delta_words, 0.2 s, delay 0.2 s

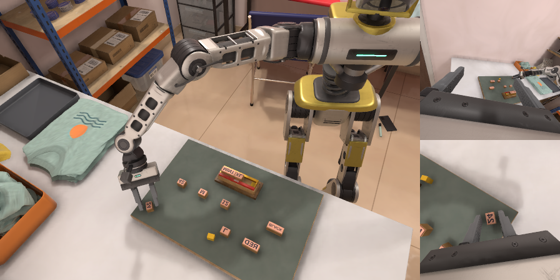R -256 779 382, 14 83 -54, -97 0 -25, 37. L 458 392 365, -80 24 -55, -58 -13 80, 110. Base. Camera 831, -7 78 62, 100 8 0

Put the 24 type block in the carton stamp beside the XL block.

R right 0 close 37 L right 0 B500500500
